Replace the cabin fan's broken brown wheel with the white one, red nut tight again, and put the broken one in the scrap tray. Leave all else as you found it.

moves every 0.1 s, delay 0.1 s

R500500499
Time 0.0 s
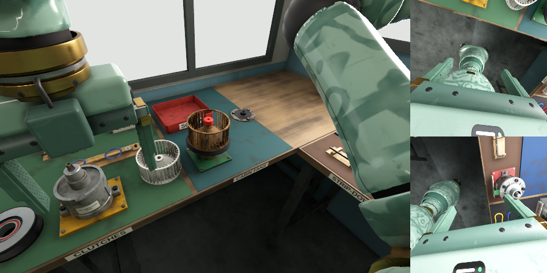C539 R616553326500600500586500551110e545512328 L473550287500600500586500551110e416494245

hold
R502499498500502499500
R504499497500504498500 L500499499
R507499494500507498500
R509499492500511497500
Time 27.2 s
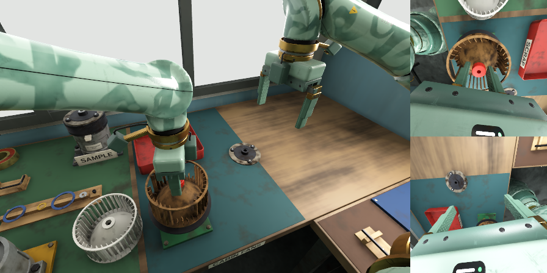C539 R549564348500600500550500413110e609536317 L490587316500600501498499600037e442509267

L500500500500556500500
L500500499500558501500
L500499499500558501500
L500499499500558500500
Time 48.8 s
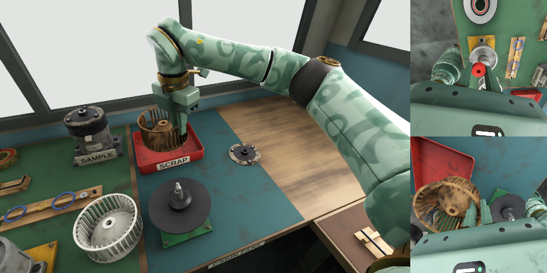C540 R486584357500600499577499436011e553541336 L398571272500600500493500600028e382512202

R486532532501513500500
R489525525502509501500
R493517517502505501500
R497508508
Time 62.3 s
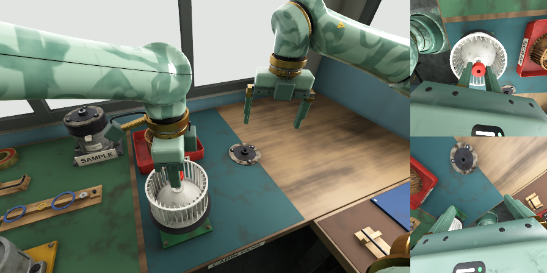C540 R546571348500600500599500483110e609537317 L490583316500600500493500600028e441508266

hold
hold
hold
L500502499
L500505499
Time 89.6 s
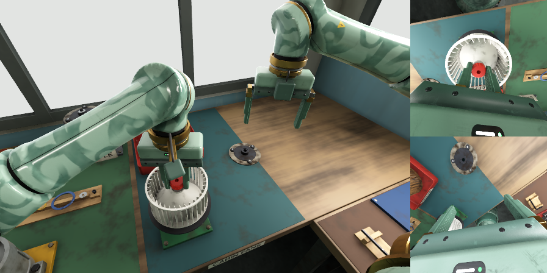C540 R546571348499600500599500483110e608537317 L489589316499600500405499531028e435554273

L500498500501557500500e500502500
L500498500501556500500e501502500
L500498500501556500500e500501500
L500498499501557500500
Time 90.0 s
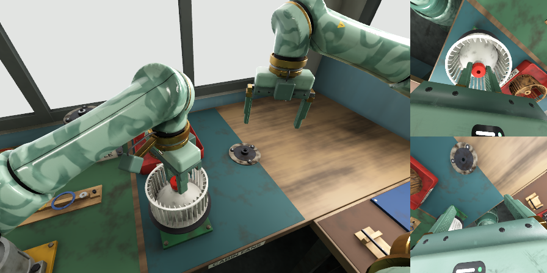C540 R546571348499600500599500483110e609537317 L489589316499600500448500586028e436554273

L500498499501558500500
L501498499501546500500
L501499499500524500500
hold
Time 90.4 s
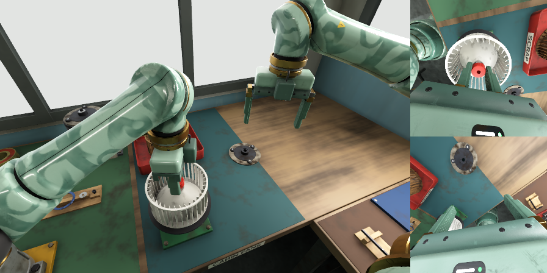C540 R546571348499600500599500483110e609537317 L489589316500600501516499599029e438559272

L500499499
hold
L500499499500501500517
hold
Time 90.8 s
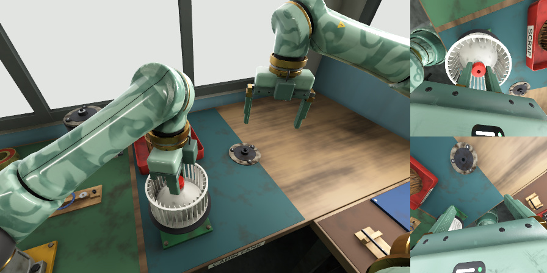C540 R546571348499600500599500483110e608537317 L489589316500600501516499599030e438559272

hold
hold
L500493500
L500480499
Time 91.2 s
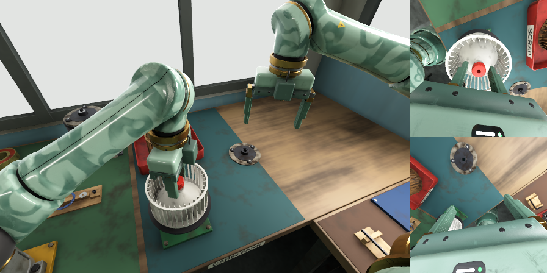C540 R546571348499600500599500483110e609537317 L489588316500600501517499599046e438558272

L496467496500500500540
L489461490500500500540
L479464481500500500540
L469474473500500500525
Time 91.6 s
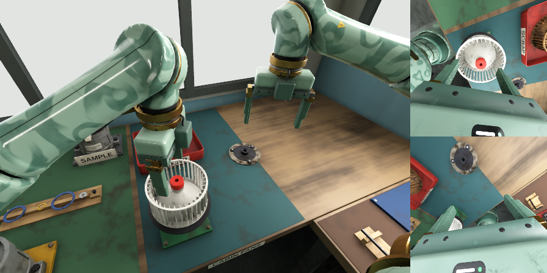C540 R546571348499600500599501483110e608537317 L485573312500600501517499598094e431545272

L464483468
L462488466499500500500
L463490467
L465491470
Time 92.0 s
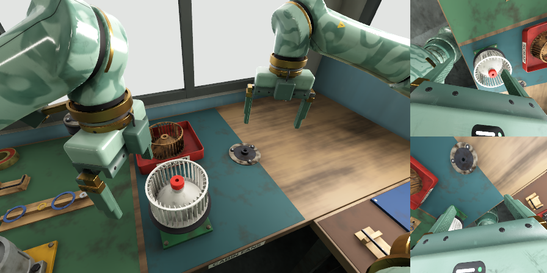C539 R546571348499600500599501483110e609537317 L468567298500600502517498598110e413539264

L471492475
L479494481
L487497488
hold
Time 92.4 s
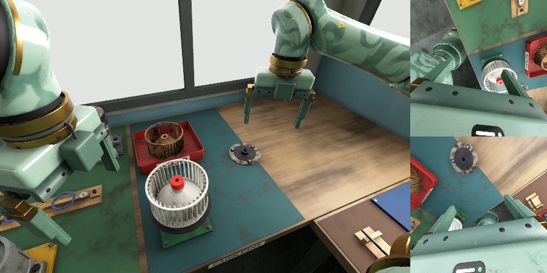C539 R546571348499600500599500483110e609537317 L461565291500600501517499598110e403537257

hold
hold
hold
hold
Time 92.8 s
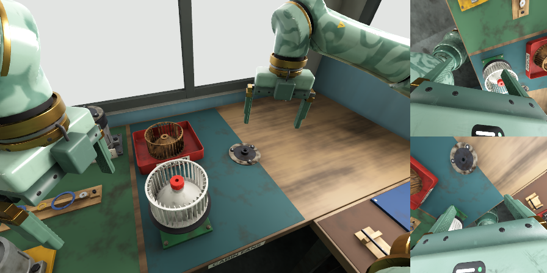C539 R546571348499600500599500483110e609537317 L461565291500600501517499598110e403536256

hold
hold
L500499499
hold
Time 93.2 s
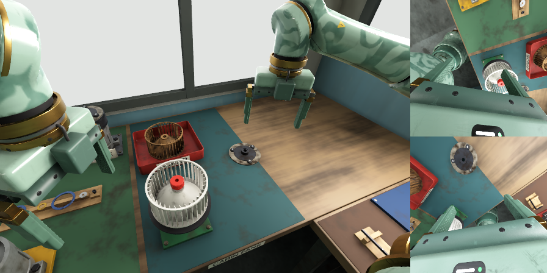C540 R546571348499600500599500483110e609537317 L461565291500600501517499598110e403536256

hold
hold
hold
hold
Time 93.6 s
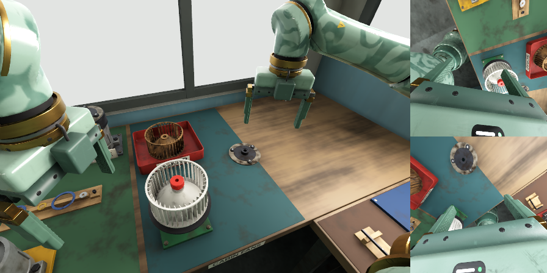C539 R546571348499600500599500483110e609537317 L461565291500600501517499598110e403536256

done
